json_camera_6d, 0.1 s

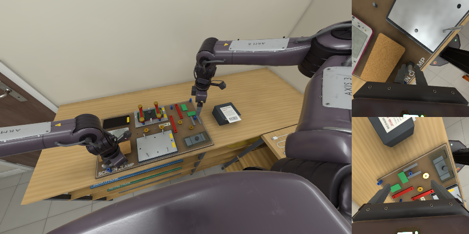R 120 -67 640, 0 59 81, -12 80 -59, 110. L -257 211 569, 0 59 81, 72 56 -41, 24. Base. Camera 627, 0 -59 -81
{"right": {"position": [0.120, -0.067, 0.640], "rotation": [0.993, 0.096, -0.065, -0.116, 0.802, -0.586], "gripper": 0.110}, "left": {"position": [-0.257, 0.211, 0.569], "rotation": [0.694, -0.579, 0.429, 0.720, 0.561, -0.408], "gripper": 0.024}, "base": [0.000, 0.000, 0.000]}

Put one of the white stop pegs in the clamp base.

{"right": {"position": [0.120, -0.067, 0.640], "rotation": [0.993, 0.096, -0.065, -0.116, 0.801, -0.587], "gripper": 0.110}, "left": {"position": [-0.257, 0.212, 0.570], "rotation": [0.693, -0.579, 0.429, 0.721, 0.561, -0.407], "gripper": 0.000}, "base": [0.000, 0.000, 0.000]}
